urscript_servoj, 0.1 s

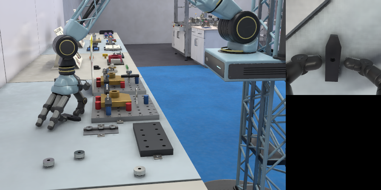R joints -12 50 6 93 -7 38 -34, 757 198 3, 0 0 -100, 57 82 0, 38, tips 0 -32 157, 30 124 157, 0 29 159, -30 125 157. Torso joints 537. Base. Camera 521 1415 427, -4 -96 -27, -100 4 -1
servoj([-0.2026, 0.8690, 0.1031, 1.6167, -0.1221, 0.6617, -0.5951])
rq_move(192)
set_thumb([0.000, -0.032, 0.157])
set_index([0.030, 0.124, 0.157])
set_middle([0.000, 0.029, 0.159])
set_ring([-0.030, 0.125, 0.157])
set_torso([0.537])
set_base([0.000, 0.000, 0.0000])

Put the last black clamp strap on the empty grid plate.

servoj([-0.2032, 0.8716, 0.1032, 1.6168, -0.1221, 0.6586, -0.5946])
rq_move(190)
set_thumb([0.000, -0.032, 0.158])
set_middle([0.000, 0.030, 0.160])
set_ring([-0.030, 0.124, 0.158])
set_base([0.000, 0.000, -0.0004])
